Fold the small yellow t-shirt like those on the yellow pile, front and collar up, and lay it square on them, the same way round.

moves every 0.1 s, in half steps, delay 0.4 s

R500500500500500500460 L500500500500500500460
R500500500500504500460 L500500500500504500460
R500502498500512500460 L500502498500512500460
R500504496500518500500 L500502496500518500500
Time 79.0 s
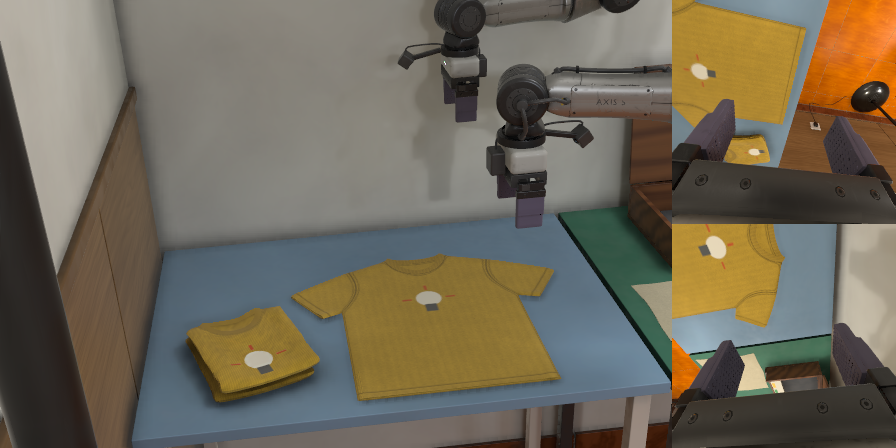C527 R553652651500600500491500600094e630601680 L563657553500600500509500400094e643604538

R500506494500522500460 L500504496500522500500
R500506496500524500466 L498504498500524500460
R500508496500526500500 L498504496500528500468
R500508494500530500500 L498502494500530500500
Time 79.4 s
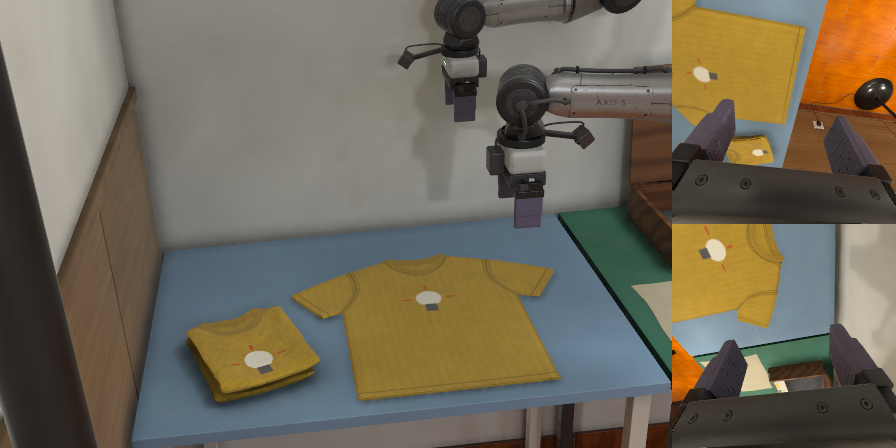C527 R553652651500600500496500600083e630601679 L563657553500600500504500400090e643604537

R500508492500532500500 L498504494500532500500
R500508494500534500500 L498504496500532500500
R500508494500534500500 L498504494500534500500
R500510492500536500500 L500506496500536500500
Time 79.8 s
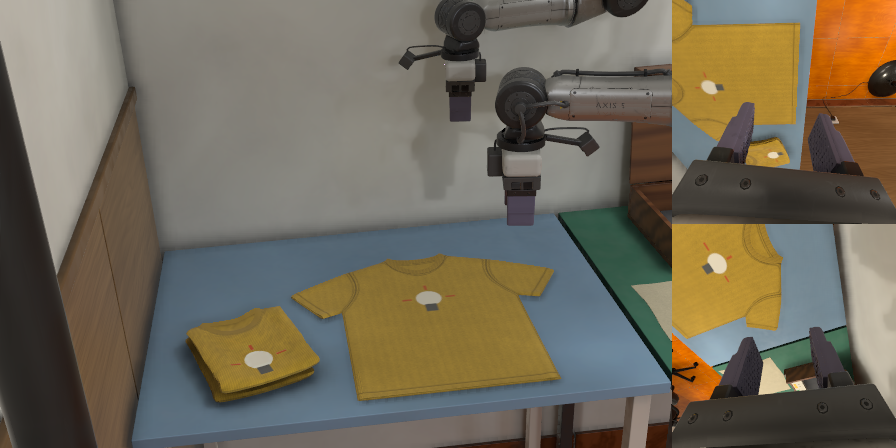C527 R553654650500600500514500599047e631602676 L563658552500600500485500401054e642603533

R500510494500538500500 L500506494500538500500
R500510494500538500500 L498506496500538500500
R498508494500538500500 L498504494500540500500
R498508492500540500500 L498504494500540500500
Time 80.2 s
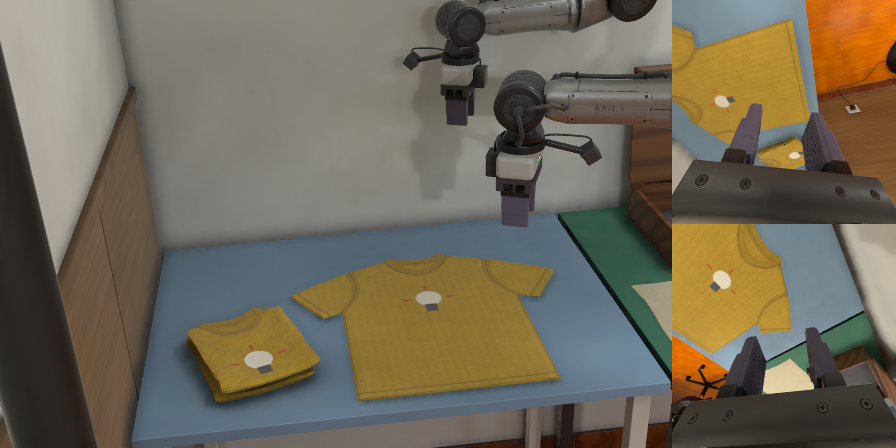C527 R553655649500600500538500593044e632603670 L563659551500600500462500407044e641603529

R498510492502540500500 L498504494502540500500
R500510492502540500500 L498506494500540500500
R500508492500538500500 L498506494500538500500
R500508494500538500500 L500506494500538500500
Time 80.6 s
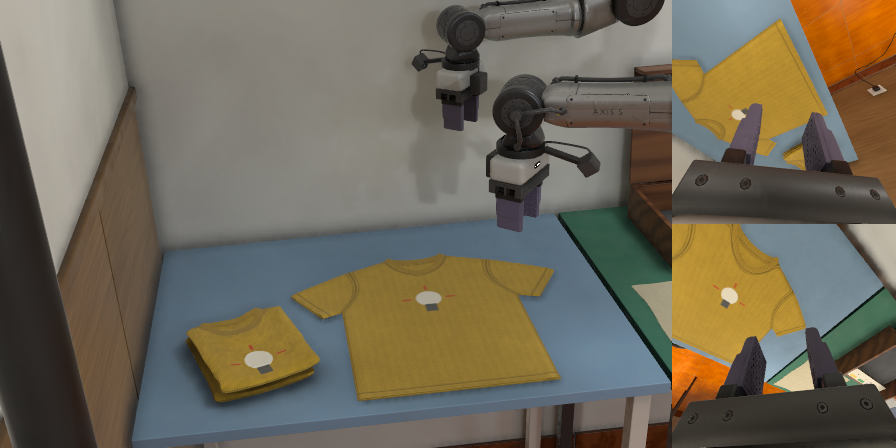C527 R553657648500600500562500579044e633604664 L563660550500600500438500422044e639601524

R500510494500538500500 L500504496500536500500
R498510492500536500500 L498504494500534500500
R498508494500534500500 L498504496500534500500
R498506494500532500500 L498504496500532500500
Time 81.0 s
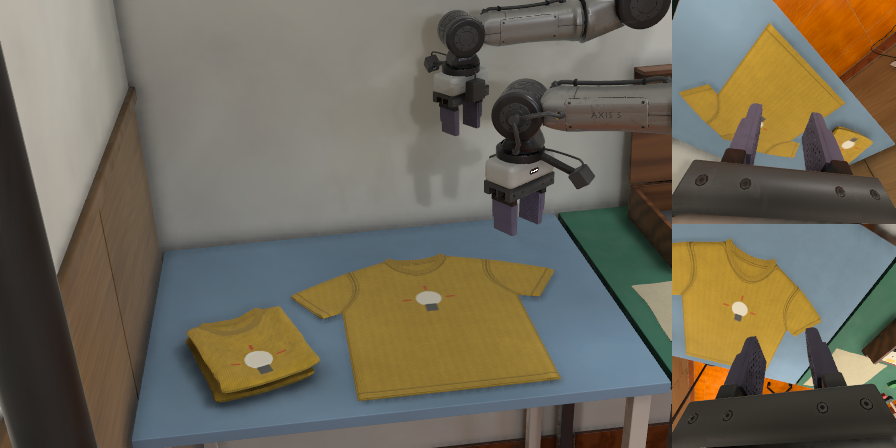C527 R553659646500600500581500558044e633604658 L562661549500600500419500442044e637600519

R500508496500530500500 L500504496500530500500
R502508494500526500500 L498504496500528500500
R500506494502524500500 L498504496500526500500
R500504496500522500500 L498504496500522500500
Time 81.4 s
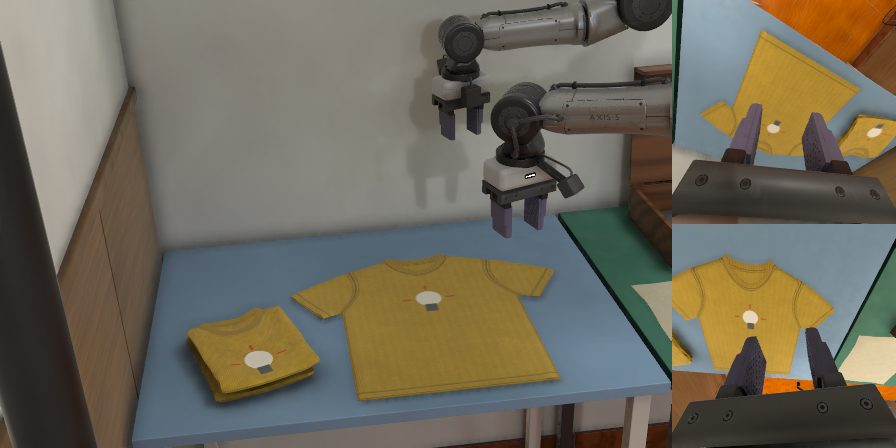C527 R553661645500600500593500536044e633604652 L562662548500600500407500464044e635598515

R500504496500520500500 L500502496500520500500
R500504498500514500500 L500502498500514500500
L500500500
hold
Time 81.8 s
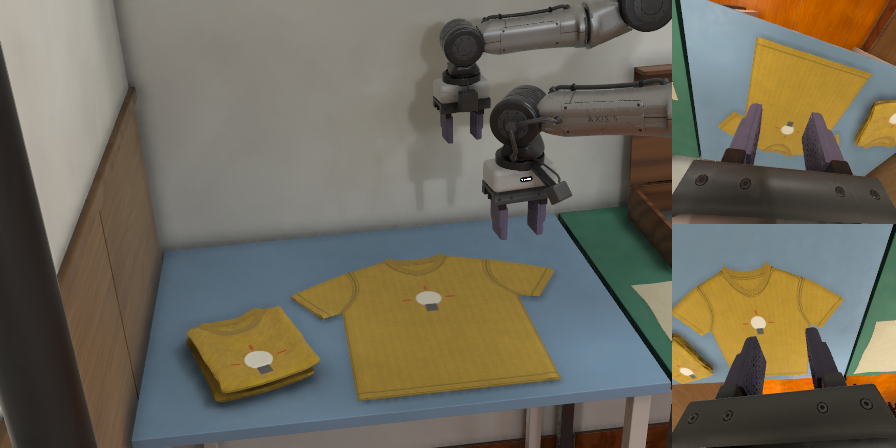C527 R553662643500600500598500517044e634603647 L562663547500600500401500483044e633597513

hold
hold
B504500500
B516500500
B531500500
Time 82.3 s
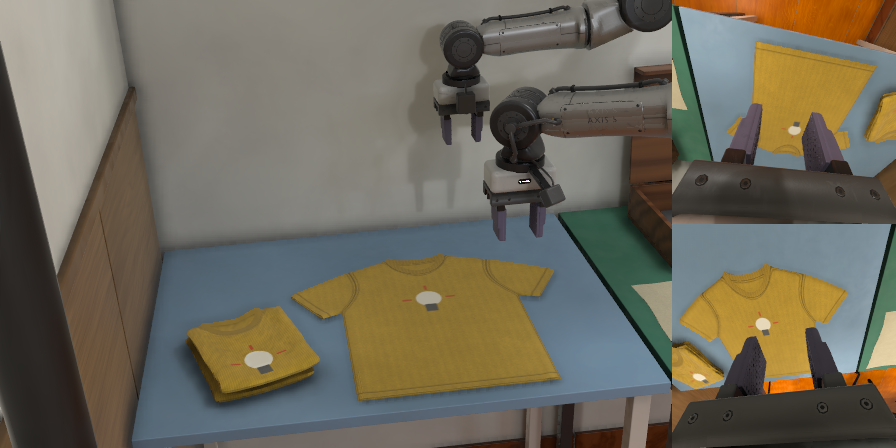C527 R553663643500600500600500509044e633603645 L562663546500600500400500491044e633596511

B546500500
B556500500
B561499500
B561499500
B557500500
